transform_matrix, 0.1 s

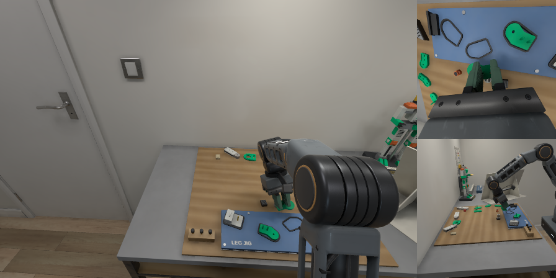R 443 -47 89, -41 -28 -87, -28 95 -17, 18. Base. Camera 28 173 622, 82 6 -57, 7 -100 0
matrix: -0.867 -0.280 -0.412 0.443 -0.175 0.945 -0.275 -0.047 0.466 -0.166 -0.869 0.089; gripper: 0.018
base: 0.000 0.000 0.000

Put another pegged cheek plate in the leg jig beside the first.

matrix: -0.728 -0.482 -0.487 0.415 -0.362 0.874 -0.324 -0.070 0.582 -0.059 -0.811 0.085; gripper: 0.000
